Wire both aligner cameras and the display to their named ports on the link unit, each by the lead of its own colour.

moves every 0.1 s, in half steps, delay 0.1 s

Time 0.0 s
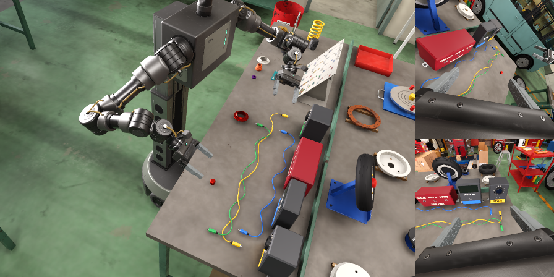C549 R526741427582544464468484407110e414733470 L619741533484552416409460493110e635732646

hold
B500500498
B500500493
B500500484
B500500475
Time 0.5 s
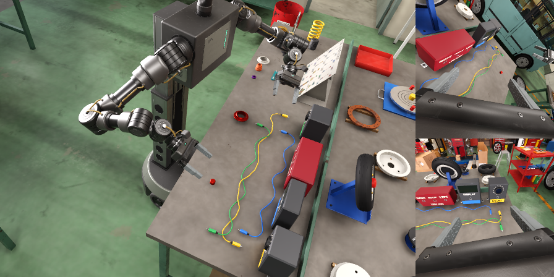C549 R524741427582544463467484407110e414733471 L618741532483552416408460494110e635732646

R498500499 B500500467
R496500498 B500500461
L499500497 B500500453
B500500447
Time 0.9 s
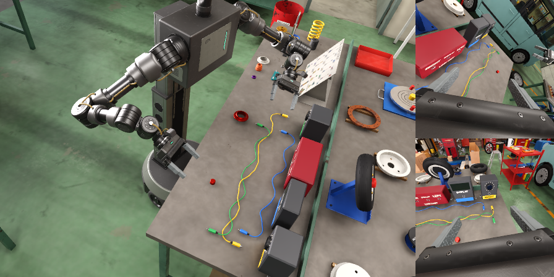C549 R509741425578544455458484411110e404733479 L613741521475552418408460503110e640732634

R499500502 B500500440
B500500434
R497500501 B500500429
B500500424
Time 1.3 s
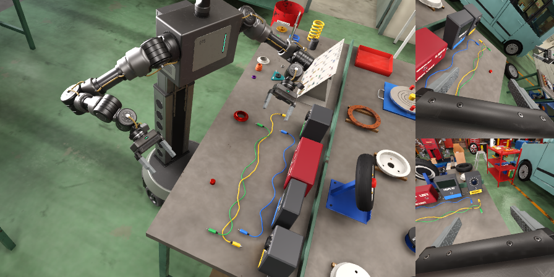C549 R482741427569544443443484419110e389733497 L601741503461552424410460519110e647732611

L498500499 B500500420
B500500417
R498500499 B500500415
B500500413
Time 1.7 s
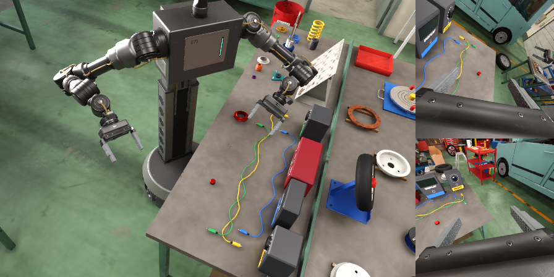C549 R447741436554544428426484434110e373733525 L580741482445552435417460539110e650732577

B500500411
L499498502 B500500411
B500500411
B500500413
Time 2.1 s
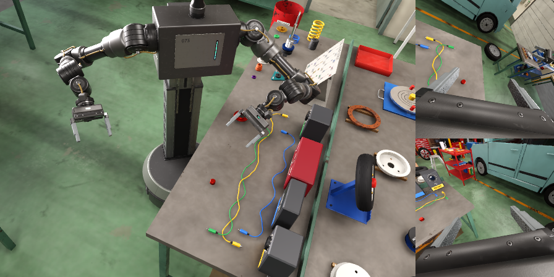C549 R412741455534544417412484455110e363733559 L553741466430552451429460558110e644732541

B500500413
B500500416
B500500420
B500500424
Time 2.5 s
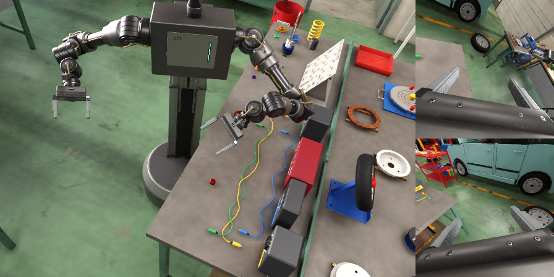C549 R384741480514544411404484477110e362733594 L524741458420552469445460574110e630732508

B500500428
B500500434
B500500440
R503500499 L503500499 B500500447
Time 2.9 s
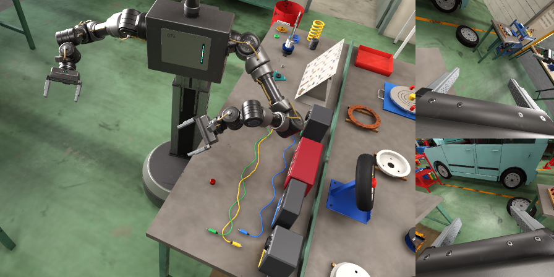C549 R367741506496544410401484497110e368733623 L499741456416552485461460583110e612732483

B500500454
B500500461
L502500501 B500500468
R501500498 B500500476
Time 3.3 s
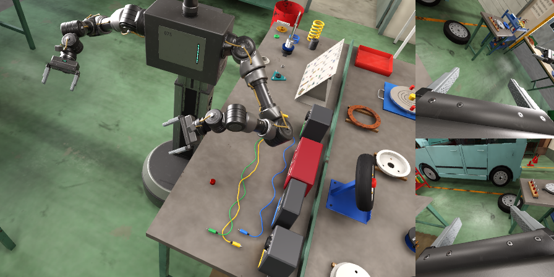C549 R358741524484544412402484510110e375733641 L483741458414552496472460587110e598732469

L502500501 B500500484
R502498496 L503500499 B500500492
B505500497
B515500500
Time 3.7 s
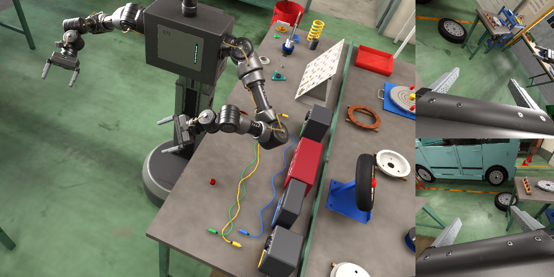C549 R356741530481544412402484514110e378733647 L479741459414552500476460588110e592732465

R499502497 B530500501
B543500501
B554500501
B561500501
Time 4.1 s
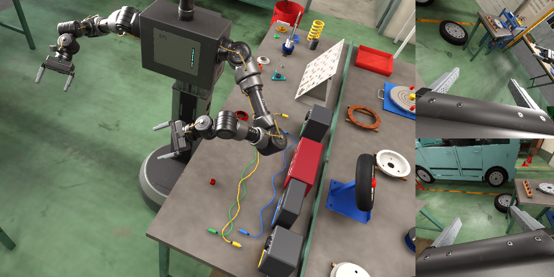C549 R352741518481544412402484514110e374733637 L474740447414552499476460589110e589732455

B566500501
B566500500
B563500500
B556500500
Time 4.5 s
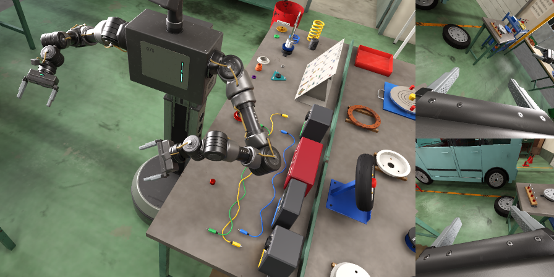C549 R342741493481544412402484513110e364733613 L464741422414552500476460588110e579732431

B546500500
B533500500
B518500500
B506500502
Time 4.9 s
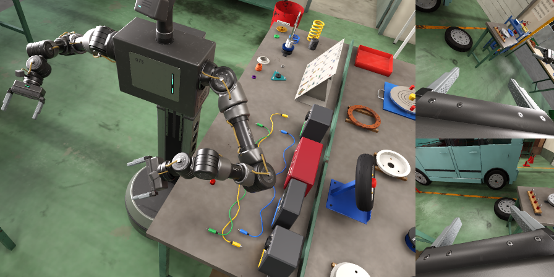C549 R335741476481544413402484513110e356733595 L457741405414552500476460588110e572732413

B499500506
B499500514
B500500522
L502502494 B500500529
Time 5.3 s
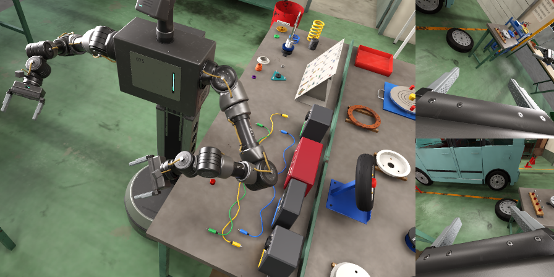C549 R336741473483544412402484511110e355733592 L461740406414552497473460588110e573732413

R501500494 B500500536
R503498499 B500500542
B500500549
B500500554
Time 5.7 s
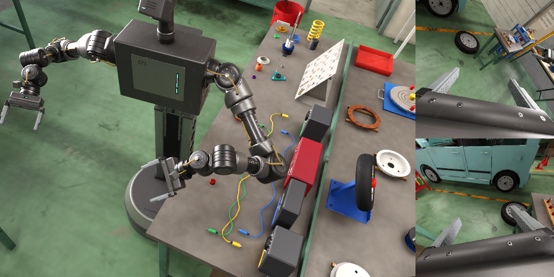C549 R343741457492544411401484500110e349733579 L474741404415552488464460584110e584731423

R501500498 B500500561
B500500567
B500500571
R502498501 L504500502 B500500575
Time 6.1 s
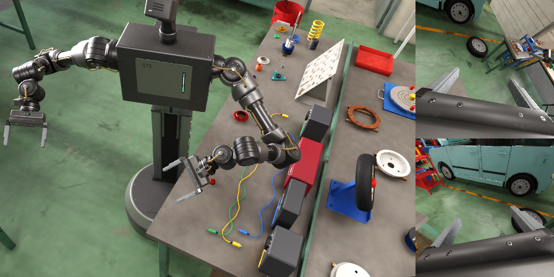C549 R358741433508544411403484483110e342733556 L496741404419552474450460577110e601731442

B500500579
B500500582
B500500585
R501500498 B500500588
